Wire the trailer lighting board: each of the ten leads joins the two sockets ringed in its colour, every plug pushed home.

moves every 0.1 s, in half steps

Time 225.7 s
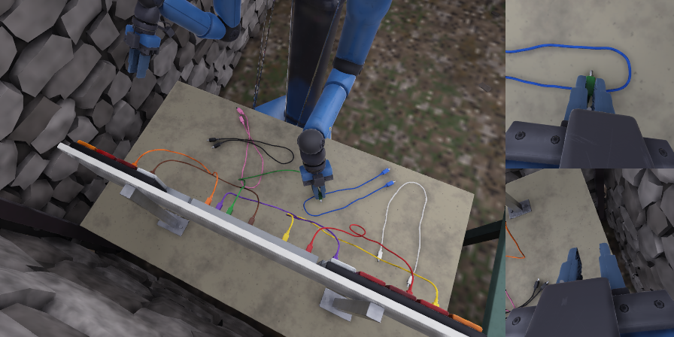C568 R396688407460574446419500559027e463704468 L538751327519588457402514485012e564703422

L399472576519520506500
L391468564516518506500
L389462554512516506500
L386456546510516508500
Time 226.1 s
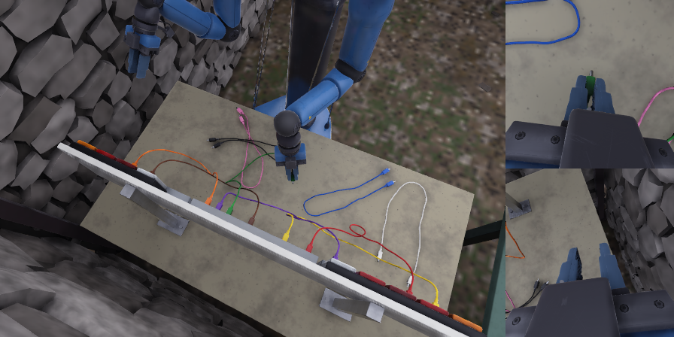C568 R396688407460574446419500559027e463704468 L514744341510593464401511500012e566704417

L383452538509516509500
L383448531504516509500
L384446526501514509500
L385442520501514509500
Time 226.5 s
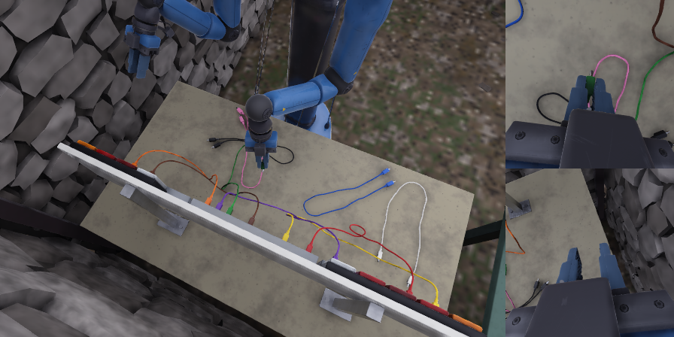C568 R396688407460574446419500559027e463704468 L489732347501594466401505511012e555704408

L384440516500514510500
L384440513498514511500
L385440510497514510500
L385440510497514510500
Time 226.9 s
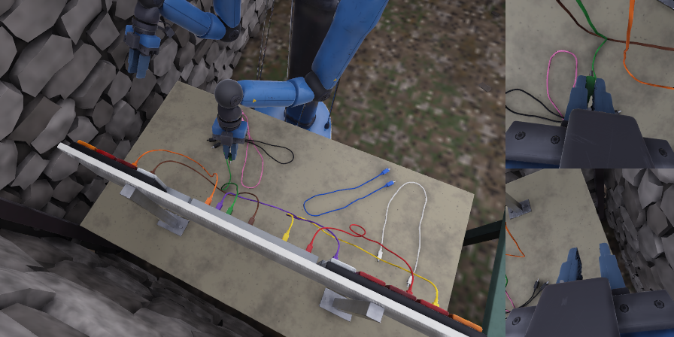C568 R396688407460574446419500559027e463704468 L464719350491593465402499522012e537701400

L385440510496512508500
L386440509495512506500
L387440506493512507500
L387442506491510509500
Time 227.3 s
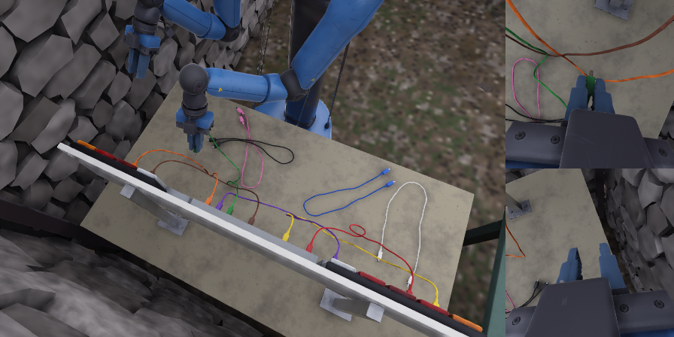C568 R396688407460574446419500559027e463704468 L439706352483591462405495530012e517694396

L385444503490510507500
L382448500486510505500
L380456496482510505500
L378464490479510508500
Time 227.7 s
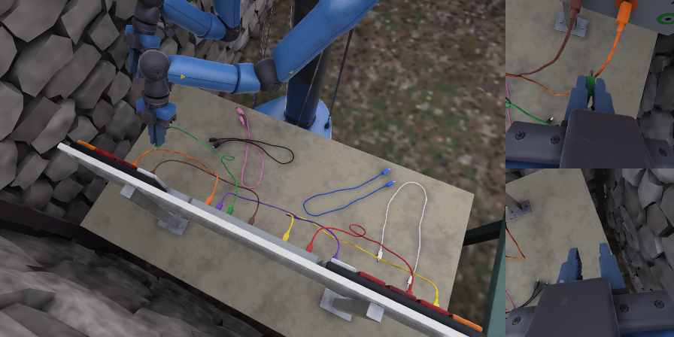C568 R396688407460574446419500559027e463704468 L412696351477585453408496538012e499681395

L381476481474510508500
L389488475471510508500
L420498473477508506500
L454502476483504504500
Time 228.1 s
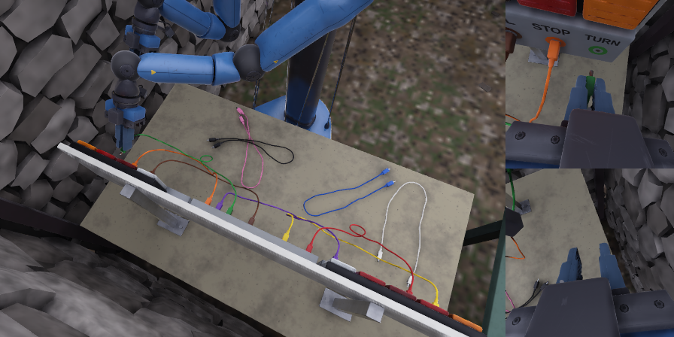C568 R396688407460574446419500559027e463704468 L392694346471575440410500543012e486668396

L482504485490502502500
hold
hold
hold
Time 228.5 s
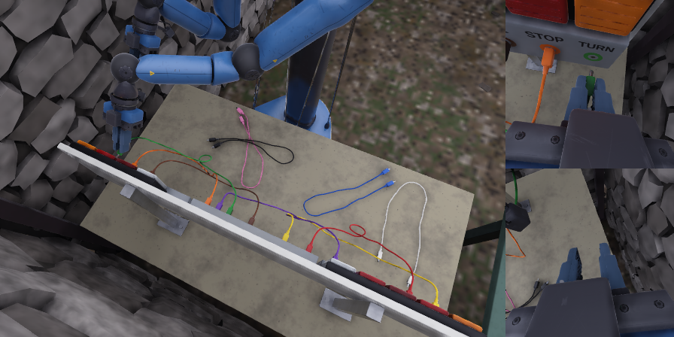C568 R396688407460574446419500559027e463704468 L391694345470573438410500544012e485666396

L500502500
hold
hold
hold
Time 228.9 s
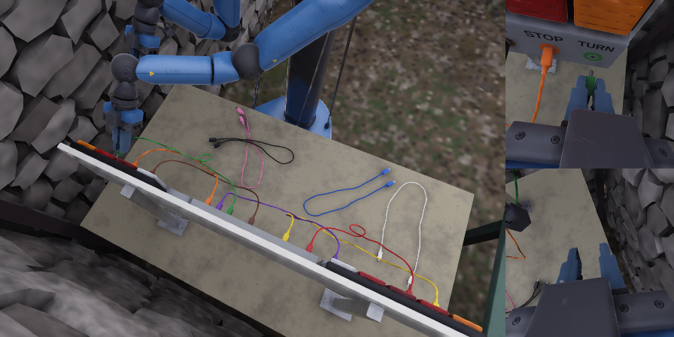C568 R396688407460574446419500559027e463704468 L390694345470573438410500544012e485666396

hold
hold
hold
hold
